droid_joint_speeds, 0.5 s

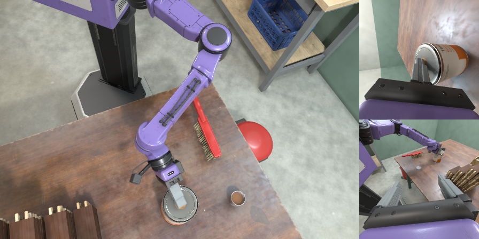R joints 102 57 91 113 132 61 -85, 430 -28 350, -11 89 -44, 95 22 20, 94. L joints 72 78 92 95 0 77 -18, 582 595 134, 53 68 -50, -30 -40 -87, 0. Torso joints 738. Camera 717 552 917, -44 -6 -90, -35 93 11

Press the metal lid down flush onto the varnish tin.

[0.00, 0.01, 0.00, 0.01, 0.00, 0.00, 0.00, 0.00, -0.04, -0.05, -0.04, -0.07, -0.02, -0.06, 0.09, 1.00, -0.001]
